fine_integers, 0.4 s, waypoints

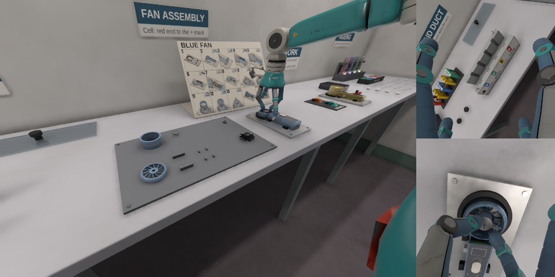R 453 -584 44, 0 -1 -100, -67 -74 0, 15, tips 0 -14 123, 96 0 109, 0 15 123, -96 0 108. L 268 372 369, 69 -37 -62, -46 -89 1, 126, tips 0 73 123, 73 0 123, 0 -73 123, -73 0 123. Base. Head -38 32. Camera 147 -55 247, 67 -53 -52, -62 -79 0
45279,-58434,4392,29287,-11233,71,1516,0,-1379,12286,9556,0,10921,0,1477,12316,-9593,0,10848,26842,37235,36859,25770,-6155,12400,12610,0,7273,12311,7281,0,12308,0,-7281,12307,-7280,0,12308,0,0,0,-6646,5499

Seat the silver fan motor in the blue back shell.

45304,-58433,3957,29284,-11225,67,0,0,-371,11830,9047,0,11279,0,-18,11553,-9047,0,11315,26836,37235,36857,25766,-6155,12408,12610,0,7274,12311,7282,0,12307,0,-7282,12307,-7282,0,12307,-13,-1,0,-6642,5499
